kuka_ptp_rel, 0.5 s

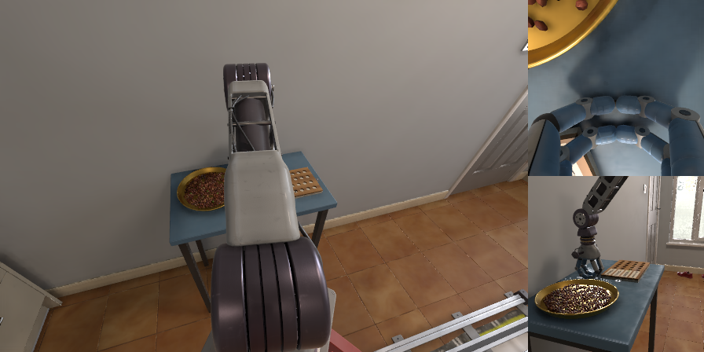R joints 63 72 67 -5 42 4, 519 -625 -1, -5 -3 -100, 45 -89 0, 1, tips 18 -8 131, 18 8 130, -18 6 130, -18 -6 130. Torso joints 527. Head -69 42. Camera 173 112 706, 27 -70 -66, -93 -36 0

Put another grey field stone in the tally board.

PTP_REL {A1 0.00, A2 -0.47, A3 0.30, A4 0.02, A5 0.17, A6 -0.02}
GRIP(0.0)
